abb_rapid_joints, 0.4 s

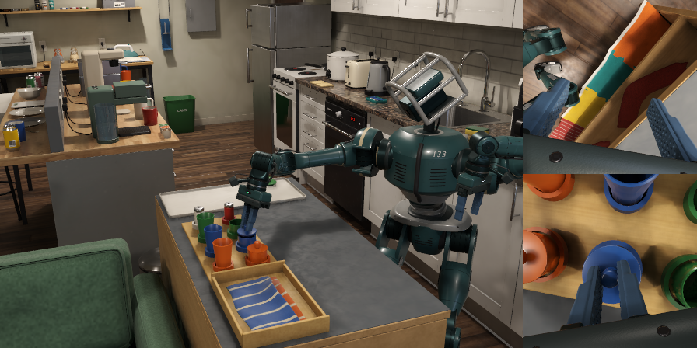R joints 83 51 -63 72 -114 93 36, 602 -414 85, 32 -12 -94, -35 -94 0, 16. L joints 130 54 -106 114 -62 90 -52, 388 204 164, 6 -10 -99, 93 -34 9, 80. Torso joints 267. Base. Camera 1986 420 811, -82 -46 -32, -48 88 -2
T_ROB_R: MoveAbsJ [82.9,51.2,-62.7,72.4,-113.9,93.1,36.0], vmax, fine, tool0;
T_ROB_R: g_MoveTo 16.5;
T_ROB_L: MoveAbsJ [130.3,54.0,-105.9,113.9,-61.7,89.8,-52.2], vmax, fine, tool0;
T_ROB_L: g_MoveTo 80.2;
Set_torso [267.1];
Set_base [0.0,0.0,0.0];

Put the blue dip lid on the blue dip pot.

T_ROB_R: MoveAbsJ [82.6,51.0,-62.8,72.2,-114.0,92.7,36.1], vmax, fine, tool0;
T_ROB_R: g_MoveTo 0.1;
Set_base [0.1,0.2,0.0];
